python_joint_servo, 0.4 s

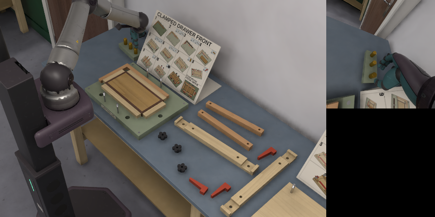R joints -36 71 -31 65 -94 -44 87, 655 303 93, 0 0 -100, 50 87 0, 37, tips 15 21 124, 23 73 125, 7 73 126, -10 41 66, -21 39 59. Torso joints 830. Base. Camera -437 -1155 1440, 46 53 -71, 75 -66 0
arm.servo_j([-0.620, 1.237, -0.536, 1.133, -1.644, -0.771, 1.515])
arm.gripper.move(0.037)
arm.move_thumb(0.015, 0.021, 0.124)
arm.move_index(0.023, 0.073, 0.125)
arm.move_middle(0.007, 0.073, 0.126)
arm.move_ring(-0.010, 0.041, 0.066)
arm.move_little(-0.021, 0.039, 0.059)
torso.move(0.830)
base.move(0.000, 0.000, 0.000)

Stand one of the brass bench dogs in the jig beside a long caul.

arm.servo_j([-0.620, 1.273, -0.528, 1.116, -1.633, -0.750, 1.503])
arm.gripper.move(0.026)
arm.move_thumb(0.015, 0.027, 0.124)
arm.move_index(0.023, 0.068, 0.125)
arm.move_middle(0.007, 0.065, 0.126)
